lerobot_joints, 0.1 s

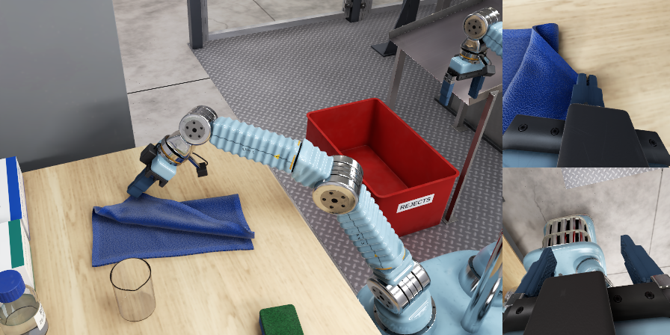R joints -25 9 -2 71 -19 107 18, 424 -202 920, 0 0 -100, 0 -100 0, 94. L joints 14 12 -39 53 -23 62 19, 367 753 921, 16 67 -73, 94 -32 -9, 2. Torso joints 253. Camera -541 855 1719, 71 -30 -64, -38 -93 1
{"right_j1.pos": -24.7, "right_j2.pos": 8.8, "right_j3.pos": -2.0, "right_j4.pos": 71.3, "right_j5.pos": -19.0, "right_j6.pos": 107.0, "right_j7.pos": 18.3, "right_grip.pos": 100, "left_j1.pos": 14.1, "left_j2.pos": 11.9, "left_j3.pos": -39.0, "left_j4.pos": 53.4, "left_j5.pos": -23.1, "left_j6.pos": 61.9, "left_j7.pos": 19.1, "left_grip.pos": 3, "t1.pos": 253.3}

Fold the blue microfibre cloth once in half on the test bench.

{"right_j1.pos": -24.7, "right_j2.pos": 8.8, "right_j3.pos": -2.0, "right_j4.pos": 71.3, "right_j5.pos": -19.0, "right_j6.pos": 107.0, "right_j7.pos": 18.3, "right_grip.pos": 100, "left_j1.pos": 14.0, "left_j2.pos": 12.1, "left_j3.pos": -39.1, "left_j4.pos": 51.1, "left_j5.pos": -23.5, "left_j6.pos": 62.4, "left_j7.pos": 18.5, "left_grip.pos": 0, "t1.pos": 253.3}
